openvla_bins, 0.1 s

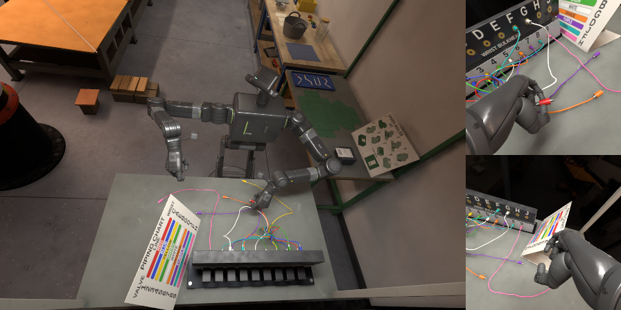R -221 91 994, 21 60 77, -14 80 -58, 15, tips 17 26 106, 17 68 108, 7 43 74, -10 40 66, -22 39 60. L 112 271 1214, -46 35 82, 29 -81 50, 2, tips 17 -34 106, 19 -57 109, 7 -45 62, -10 -43 56, -22 -42 51. Base. Camera 2057, 15 -56 -81

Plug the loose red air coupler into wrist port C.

128 128 128 128 128 128 39 128 128 128 128 128 128 128 128 128 128 128 128 128 128 128 131 129 123 133 120 116 0 128 128 128 128 128 128 128 128 128 128 128 128 128 128 128 128 128 128
